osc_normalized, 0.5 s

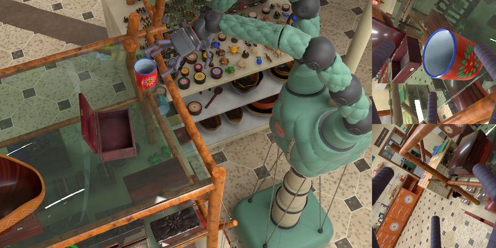R 477 -281 1480, 62 78 -7, 72 -60 -34, 102. L 670 -191 1644, 92 0 -40, -20 -87 -46, 102. Camera 977 838 2811, -22 -53 -82, -92 39 0

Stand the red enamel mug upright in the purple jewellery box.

[0.000, 0.008, 0.002, 0.000, 0.000, 0.000, -1.00, -0.021, 0.376, 0.035, -0.056, -0.014, -0.496, 0.37]
